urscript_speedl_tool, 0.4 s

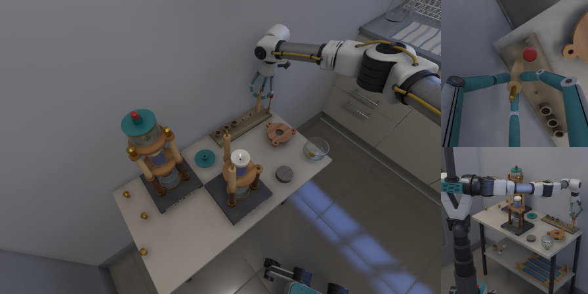R 160 710 774, -7 99 10, -40 6 -91, 17, tips 0 -14 199, 13 8 199, -13 8 199. Base. Camera 835, -3 83 56, 100 4 0

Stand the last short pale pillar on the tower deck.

speedl(in_tool([0.001, 0.003, -0.004, 0.00, 0.00, 0.00]), a=5)
rq_move(252)
set_thumb([0.000, 0.000, 0.000])
set_index([-0.003, 0.001, -0.002])
set_middle([0.000, 0.000, 0.000])
set_base([0.000, 0.000, 0.000])
